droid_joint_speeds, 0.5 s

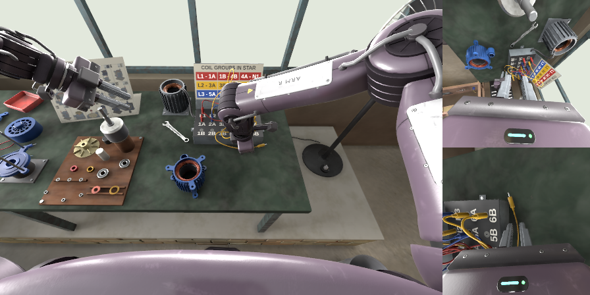R joints 105 6 -127 89 -66 -3 78, 531 -81 35, 28 -24 -93, -96 -12 -26, 14. L joints 130 78 -121 104 -59 34 37, 511 284 250, 28 -61 -74, 95 9 28, 23. Torso joints 637. Base. Head 2 55. Camera 128 5 589, 58 2 -82, 4 -100 0

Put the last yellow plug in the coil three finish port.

[-0.13, 0.05, 0.06, -0.08, -0.02, -0.10, -0.09, 1.00, 0.00, 0.00, 0.00, 0.00, 0.00, 0.00, 0.00, 0.79, 0.001, 0.000, 0.000, 0.000, 0.00, 0.00]
